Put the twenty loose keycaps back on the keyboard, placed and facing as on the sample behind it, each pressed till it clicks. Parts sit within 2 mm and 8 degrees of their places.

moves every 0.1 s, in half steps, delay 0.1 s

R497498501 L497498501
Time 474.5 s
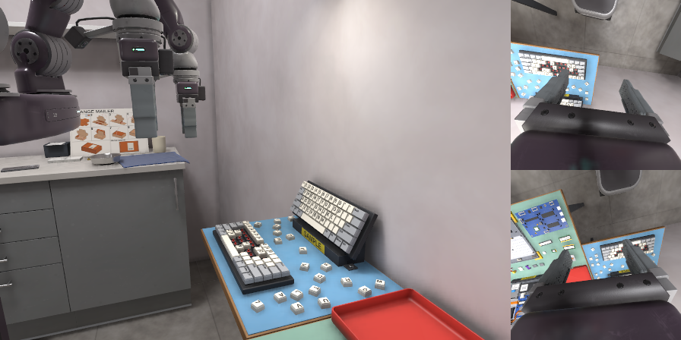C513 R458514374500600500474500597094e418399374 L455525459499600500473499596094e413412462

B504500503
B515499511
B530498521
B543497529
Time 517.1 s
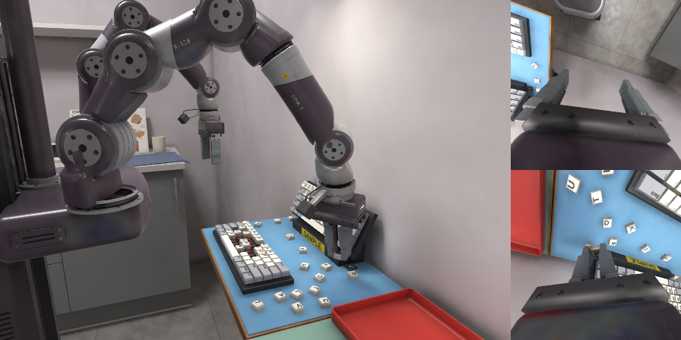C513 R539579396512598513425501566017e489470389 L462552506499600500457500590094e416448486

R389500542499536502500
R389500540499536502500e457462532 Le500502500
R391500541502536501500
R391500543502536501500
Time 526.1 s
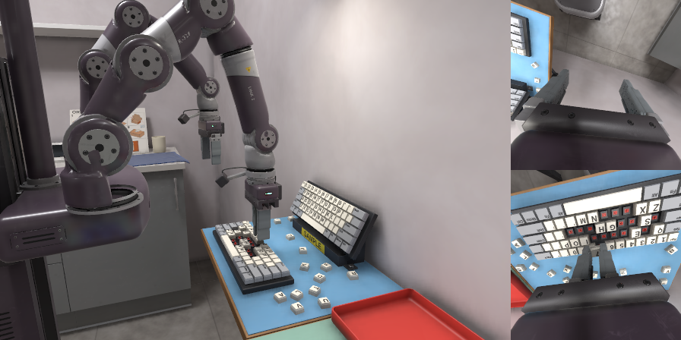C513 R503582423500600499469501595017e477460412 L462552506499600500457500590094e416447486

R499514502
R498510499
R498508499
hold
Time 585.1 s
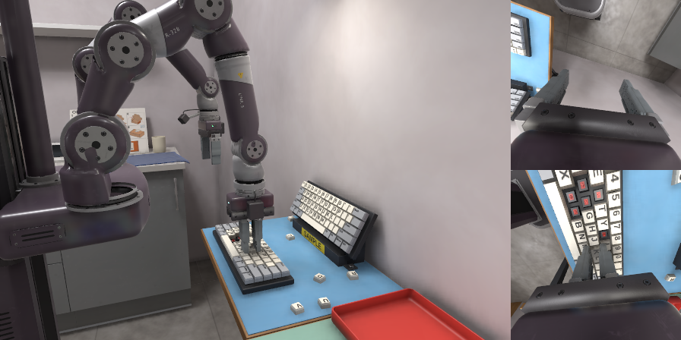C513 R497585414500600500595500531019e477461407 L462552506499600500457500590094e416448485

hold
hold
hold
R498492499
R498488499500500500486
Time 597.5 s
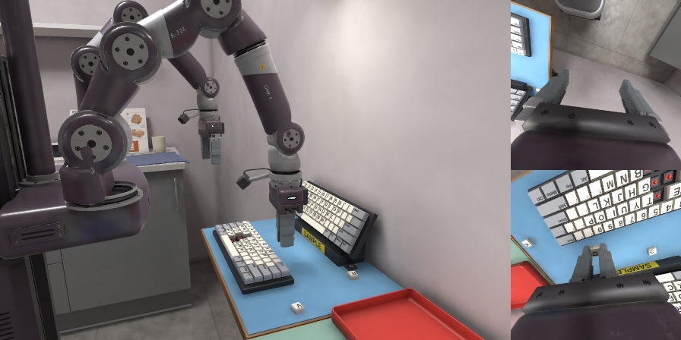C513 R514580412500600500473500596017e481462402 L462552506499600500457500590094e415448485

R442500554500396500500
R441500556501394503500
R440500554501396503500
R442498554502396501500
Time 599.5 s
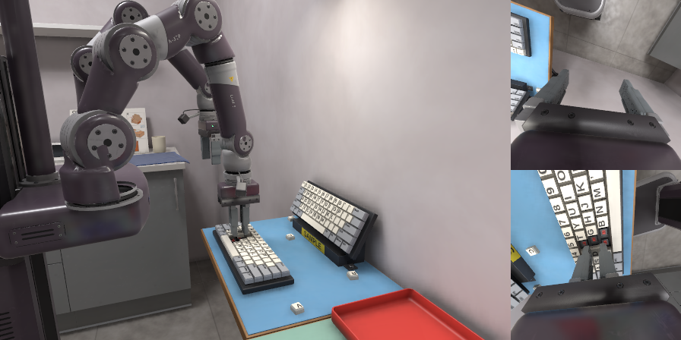C513 R490585437500600500405500470026e470462422 L462552506499600500457500590094e415448485

hold
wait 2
R498494499
R498490499500500500486
R498492499
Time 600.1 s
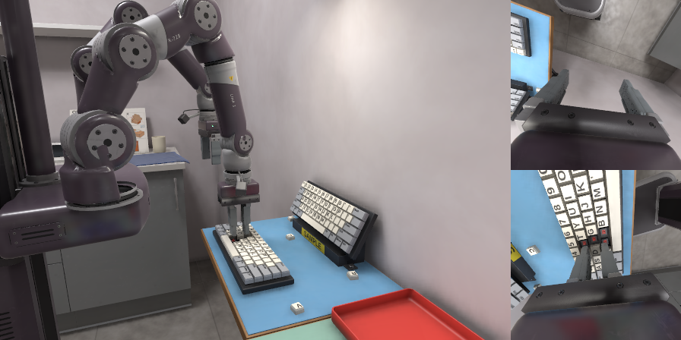C513 R490585437500600500405500470022e470462422 L462552506499600500457500590094e415448485

R498496499
hold
R498500499
R499508497
R499516497
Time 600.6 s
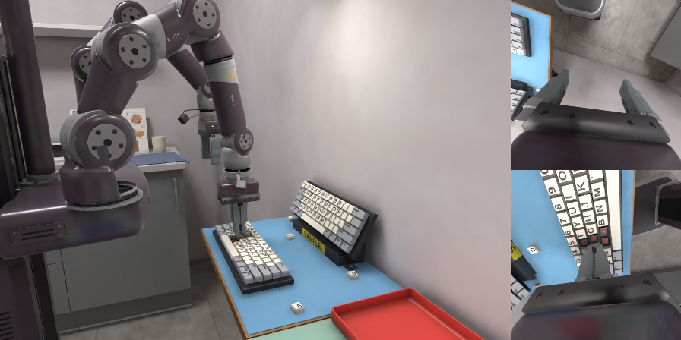C513 R490584437500600500405500470006e469461421 L462552506499600500457500590094e415448485

R498518499
R500522500
hold
hold
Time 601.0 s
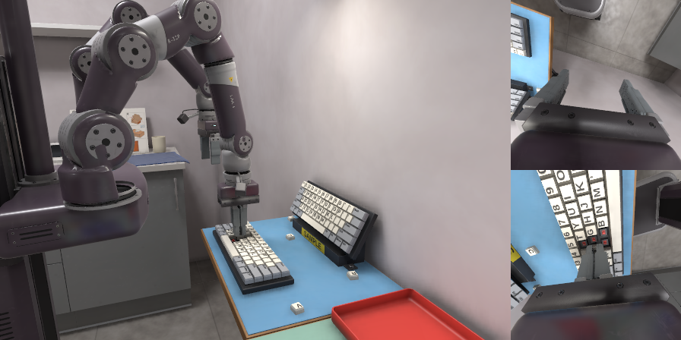C513 R489586437500600500405500470006e470463422 L462552506499600500457500590094e416448485

hold
R498502499
R502484501
R514476503500498500500
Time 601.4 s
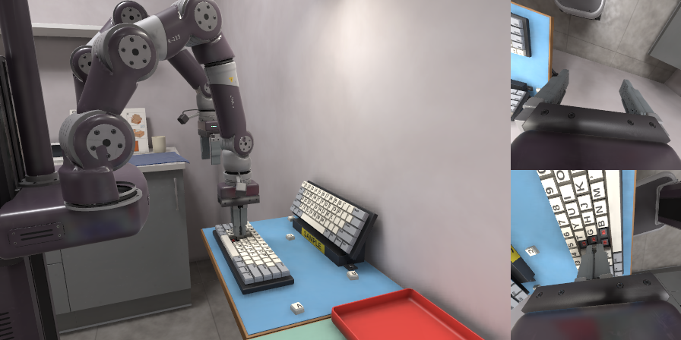C513 R489585437500600500405500470006e470463422 L462552506499600500457500590094e416448485

R532476506500496500518
R561488514500492500500
R589498520500490500500
R601514523500490500500
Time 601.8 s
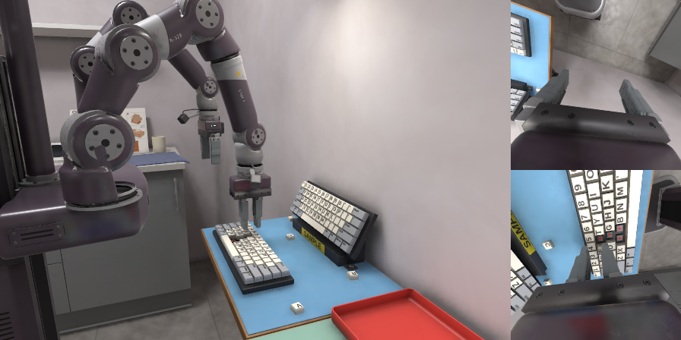C513 R499582439499600500406500466024e471462420 L462552506499600500457500590094e415448485

R598526524501490498500
R583528520499490497500
R561520514499492497500
R538510508
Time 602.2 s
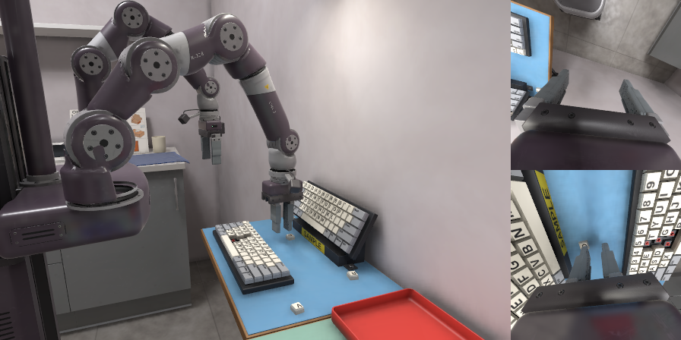C513 R519587443499600499409499459024e482472422 L463552506499600500457500590094e415448485

R520502504501498498500
R508500501
hold
hold
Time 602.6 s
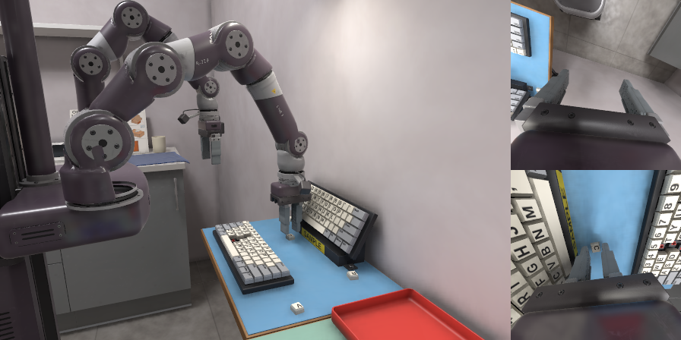C513 R523588444500600500409499458024e485475423 L462552506499600500457500590094e415448485

hold
R498506499
R498514499
R500518500
R500514500
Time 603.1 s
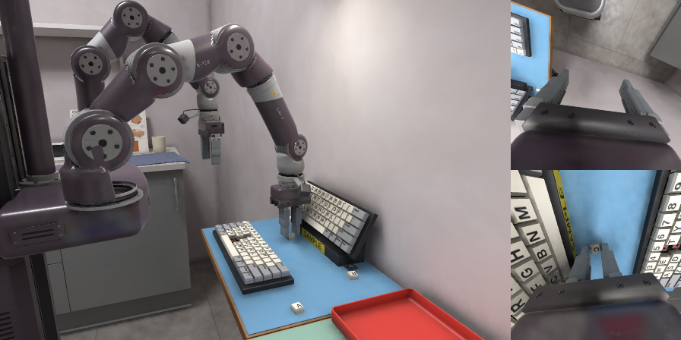C513 R523590444500600500409500458024e486476423 L462552506499600500457500590094e415448485

R498508499
R496502499501502498490
hold
hold
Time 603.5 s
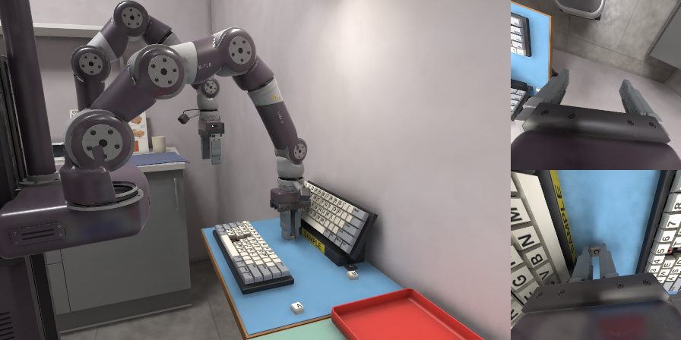C513 R523592444500600500409500459017e487478424 L462552506499600500457500590094e415448485

hold
R501496498500500500496
R501484498
R498470499500502500500
R491460496500516500500
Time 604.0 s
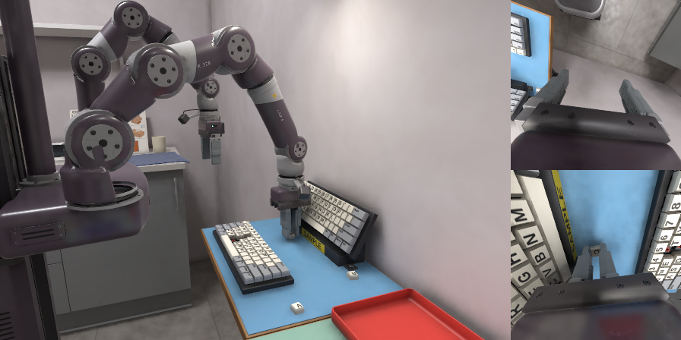C513 R523590444500600500409500459017e486477423 L463552506499600500457500590094e415448485

R483458493500534500500
R471460491500566500500
R461466489500594500500
R456480487501606503500
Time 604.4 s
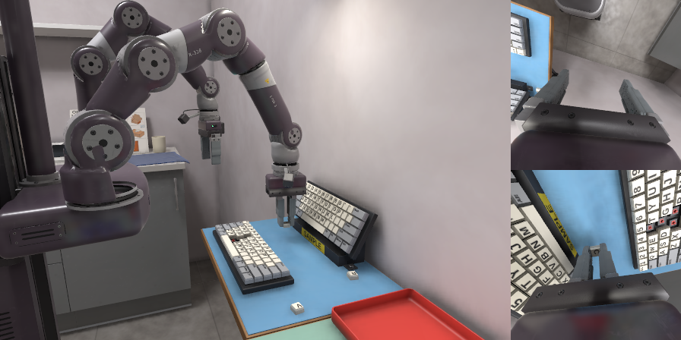C513 R519582443501600500400501493017e482470421 L462552506499600500457500590094e415448485

R455492484501610503500
R456498485499610502500
R456500485499610502500
R456500485500610500500
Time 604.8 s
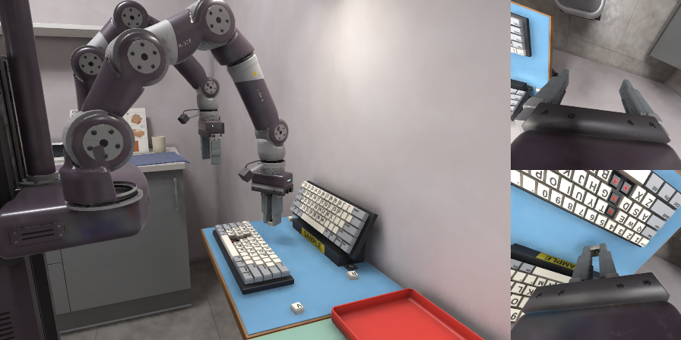C513 R510580440500600500426500567017e477465420 L462552506499600500457500590094e415448485

R454498486500610500500
R454498486500610500500
R456498485500610500500
R456500485500610500500
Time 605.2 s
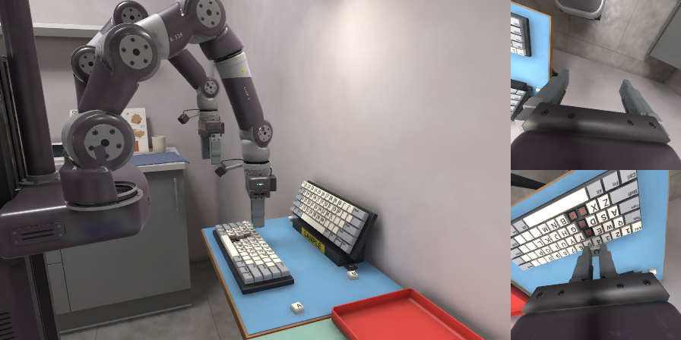C513 R500580438501600500497500600017e472461419 L462552506499600500457500590094e415448485

R456500485502610501500
R455500484502610501500
R456498485500608500500
R464502488499592502500
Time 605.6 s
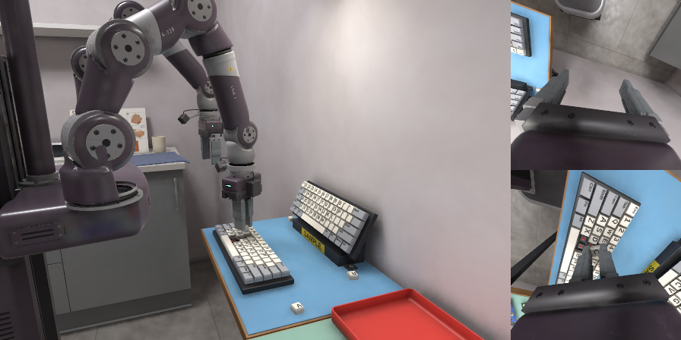C513 R491580435500600500571499571017e468459418 L462552506499600500457500590094e415448485

R473506492500570500500
R483512495500544500500
R489514496500524500500
R494516498
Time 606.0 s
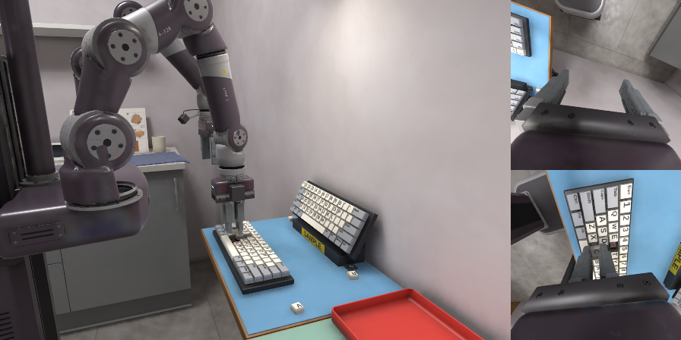C513 R486582433500600500594500533017e466459418 L462552506499600500457500590094e415448485

R496514499
R498510499
R498506499
hold
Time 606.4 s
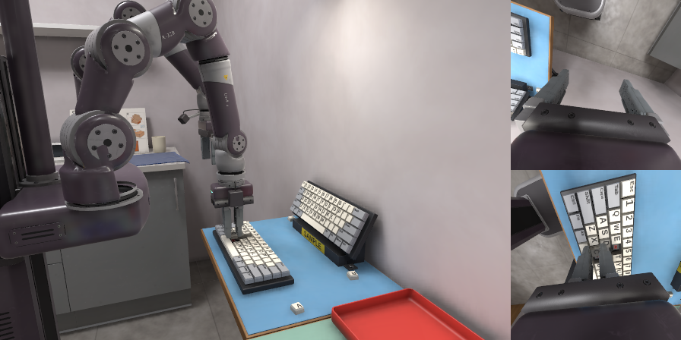C513 R486585433500600500595500530017e468461420 L462552506499600500457500590094e415448485

hold
hold
R499500497500500500510
R499500497500500500505
hold
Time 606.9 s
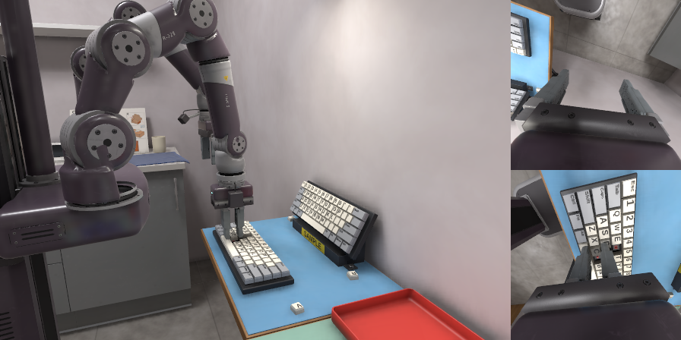C513 R486586433500600500595500531027e468461420 L462552506499600500457500590094e415448485

hold
hold
hold
hold
hold
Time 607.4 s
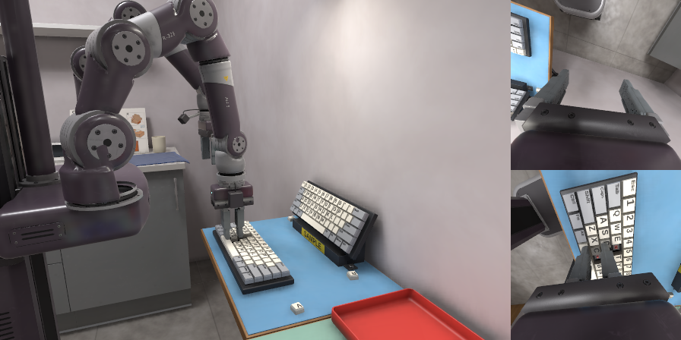C513 R486586433500600500595500531022e468461420 L462552506499600500457500590094e415448485

hold
hold
R498492499
R498488499500500500486
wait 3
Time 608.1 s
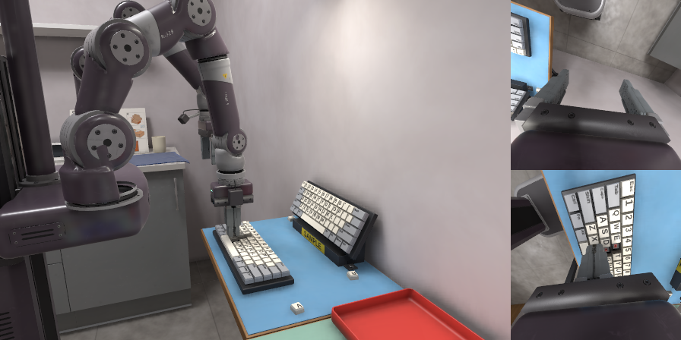C513 R486584433500600500595500531006e467460419 L462552506499600500457500590094e415448485

R500500500
R498508499
R498516499
R498518499
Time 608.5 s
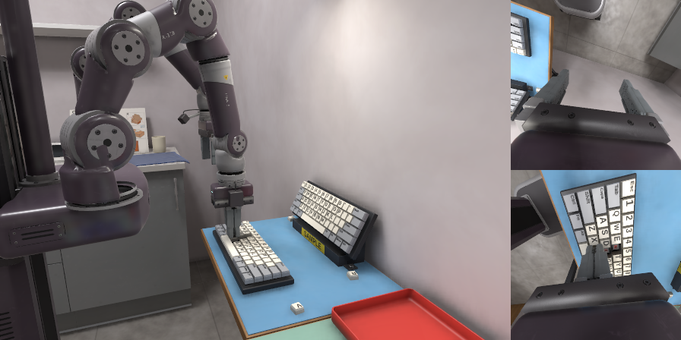C513 R486585433500600500595500531006e468461420 L462552506499600500457500590094e415448485

R498520499
R498522499
hold
hold
hold
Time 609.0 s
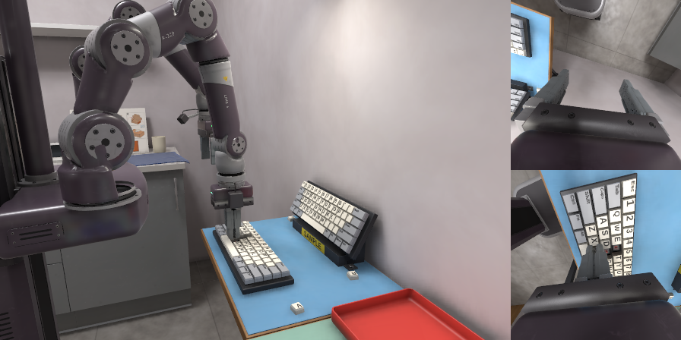C513 R486586433500600500595500531006e468462420 L462552506499600500457500590094e416448485

R499502497
R501484496
R511476487502502501500
R526478472506504500518
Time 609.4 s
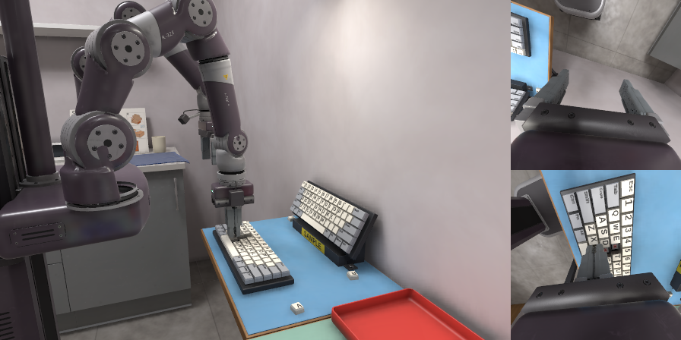C513 R486584433500600500595500531006e467461419 L463552506499600500457500590094e415448485

R555486449508506501500
R579494430511508504500
R590500424513508505500
R590500424512508503500
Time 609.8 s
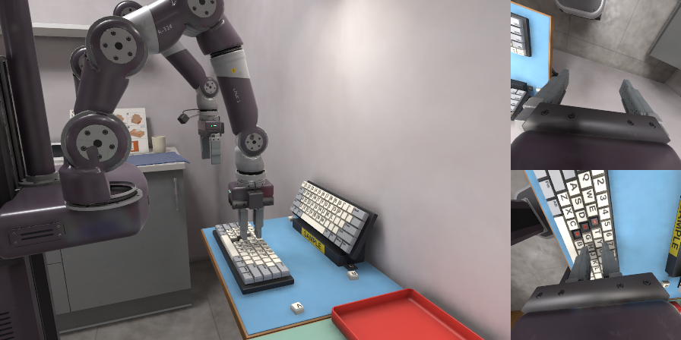C513 R499582421497600508597501526024e473460409 L462552506499600500457500590094e415448485

R594498425512508503500
R595498428513508501500
R596500431513508501500
R600500437512508503500
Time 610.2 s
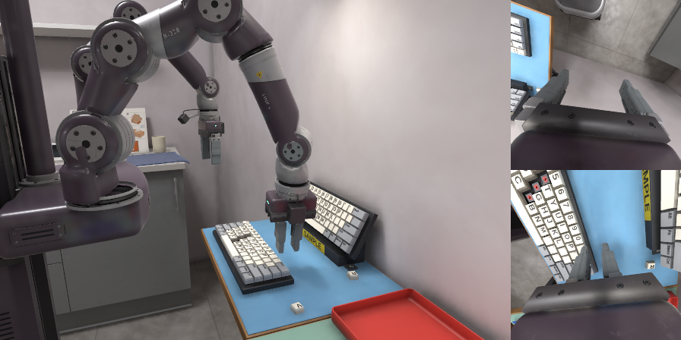C513 R519582405496598518598500520024e483465395 L462552506499600500457500590094e415448485

R606510445512508503500
R608520457513508501500
R592522480511508500500
R569518499507506498500
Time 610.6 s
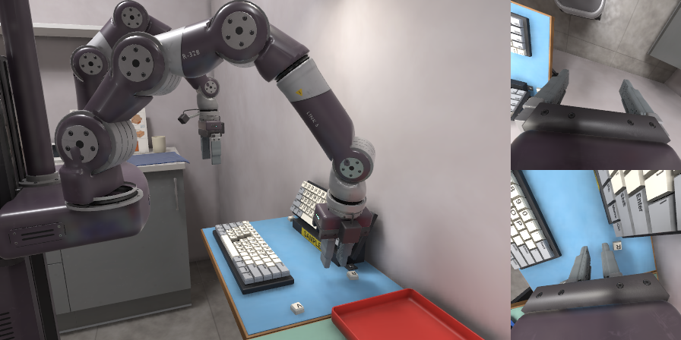C513 R541585394495596528599501515024e494477384 L463552506499600500457500590094e415448485

R544510509505504498500
R522504511
hold
R500498504
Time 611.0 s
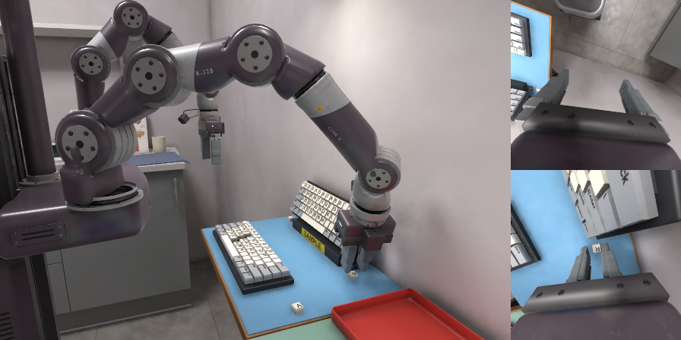C513 R549587395496595531599500513024e500485383 L463552506499600500457500590094e415448485

hold
hold
R497508501500502500500
R497518501
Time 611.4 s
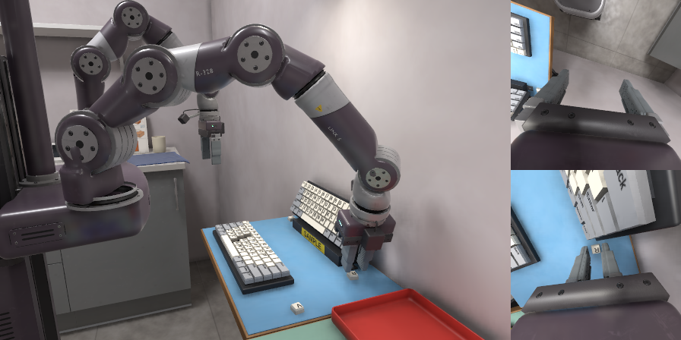C513 R549587396496595531599500512024e500485383 L463552506499600500457500590094e415448485

R497520501
R497516501
R497510501
R497502501500500500490
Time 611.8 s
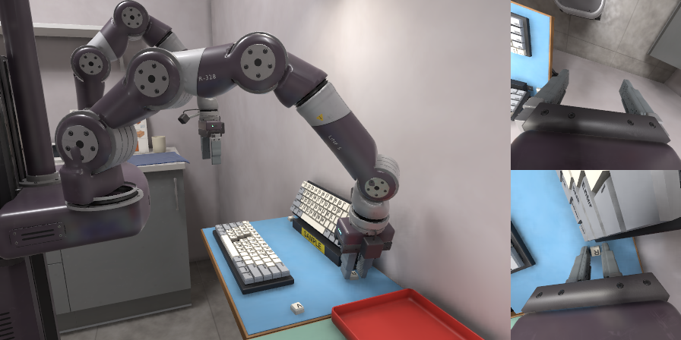C513 R549591396496595531599500512024e501488383 L463552506499600500457500590094e415448485

hold
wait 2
R498496499500500500495
R498484499
R496470499
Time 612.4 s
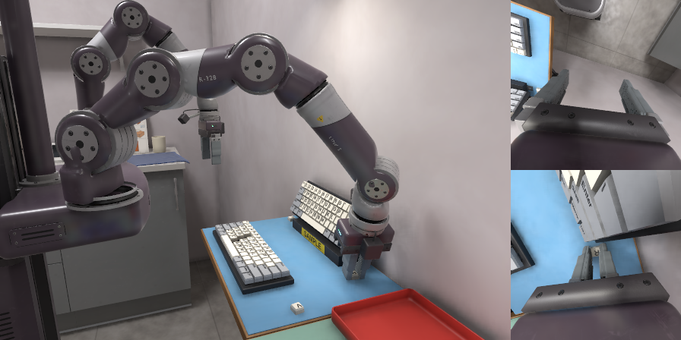C513 R549591396496595531599500512017e501488383 L463552506499600500457500590094e415448485

R487456489
R471452480
R439454495
R412464521500494500500
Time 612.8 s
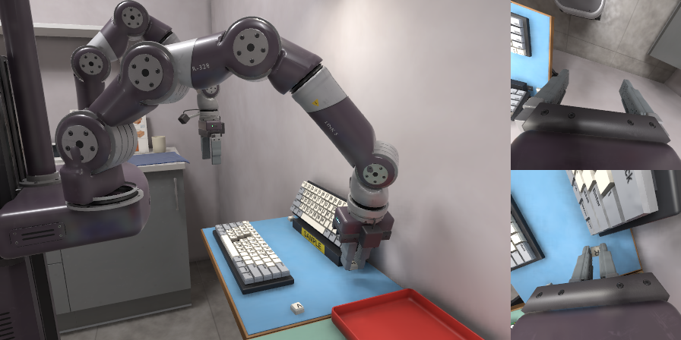C513 R547584394497595531599500511017e498481382 L463552506499600500457500590094e415448485

R402478547500470500500
R404492563499442502500
R410498570499416502500
R413500573499398502500
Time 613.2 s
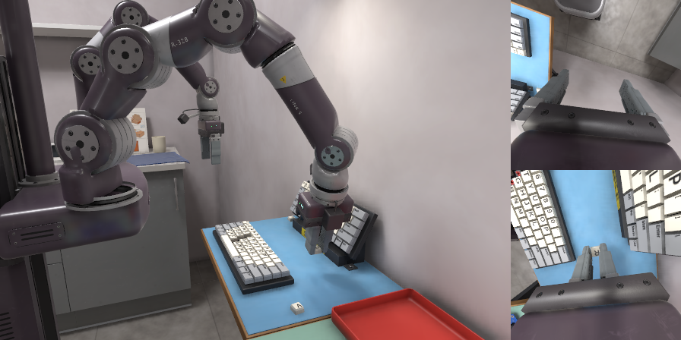C513 R528579402491595529595499532017e489470387 L462552506499600500457500590094e415448485

R414500576499390502500
R415498578501388503500
R414498580501388503500
R420500578501392503500
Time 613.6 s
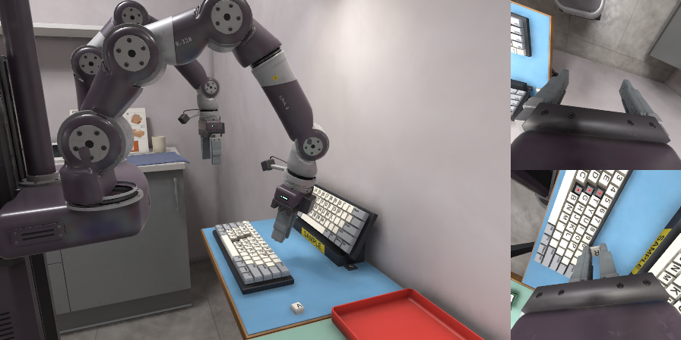C513 R511579418473595514546500589017e485468402 L463552506499600500457499590094e415448485

R433504566502408501500
R450508551502430501500
R468512532502454501500
R480514518500474500500
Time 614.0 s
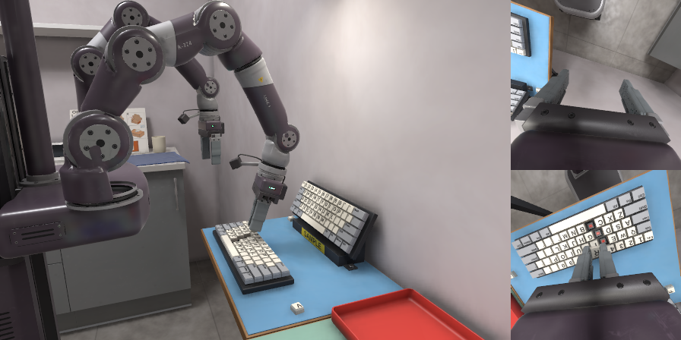C513 R498580432470595494481500598017e479468417 L462552506499600500457500590094e415448485

R491516507500490500500
R497514501
R498510499
R498508499
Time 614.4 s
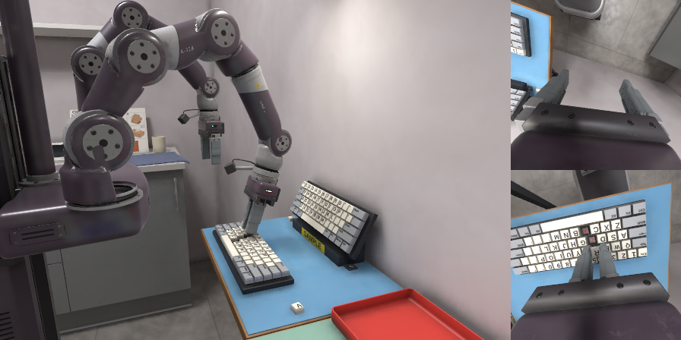C513 R495583435471595491470500595017e479470420 L462552506499600500457500590094e415448485

hold
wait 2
R498498499500500500510
R498498499500500500504
hold
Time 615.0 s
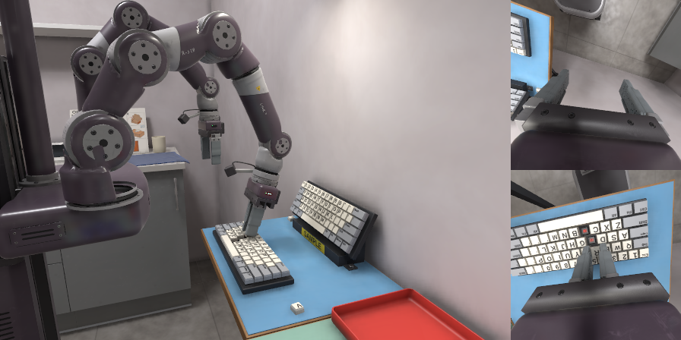C513 R495584435471595491470500595017e479471421 L462552506499600500457500590094e415448485

hold
hold
hold
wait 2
R499496497504500489500
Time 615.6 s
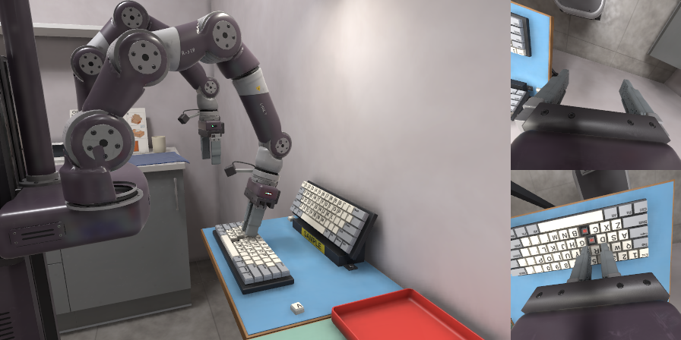C513 R495584435471595491470500595021e479471421 L462552506499600500457500590094e415448485

R497492497509500478500
R496492499508500473500
R496496499508500473500
R498498499508500473500
